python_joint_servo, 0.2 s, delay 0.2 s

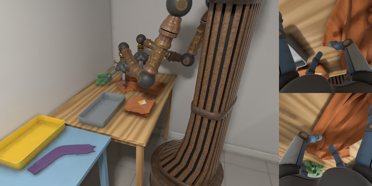R joints -12 12 -3 100 0 -112 -85, 596 -109 908, 0 -1 -100, -18 98 -1, 40, tips 0 -30 179, 146 0 157, 0 29 178, -146 0 157. L joints 42 17 -67 102 16 -108 160, 579 125 888, 0 0 -100, 66 -75 0, 40, tips 0 30 179, 146 0 157, 0 -30 179, -146 0 157. Torso joints 529. Base. Camera -452 1206 1580, 55 -69 -47, -77 -63 2
right.servo_j([-0.205, 0.207, -0.060, 1.745, 0.005, -1.955, -1.484])
right.gripper.move(0.040)
right.move_thumb(0.000, -0.030, 0.179)
right.move_index(0.146, 0.000, 0.157)
right.move_middle(0.000, 0.029, 0.178)
right.move_ring(-0.146, 0.000, 0.157)
left.servo_j([0.729, 0.296, -1.162, 1.774, 0.278, -1.879, 2.799])
left.gripper.move(0.040)
left.move_thumb(0.000, 0.030, 0.179)
left.move_index(0.146, 0.000, 0.157)
left.move_middle(0.000, -0.030, 0.179)
left.move_ring(-0.146, 0.000, 0.157)
torso.move(0.529)
base.move(0.000, 0.000, 0.000)

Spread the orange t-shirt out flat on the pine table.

right.servo_j([-0.215, 0.300, -0.080, 1.593, 0.023, -1.884, -1.532])
right.move_middle(0.000, 0.030, 0.179)
left.servo_j([0.707, 0.291, -1.155, 1.750, 0.272, -1.858, 2.828])
left.move_ring(-0.147, 0.000, 0.157)
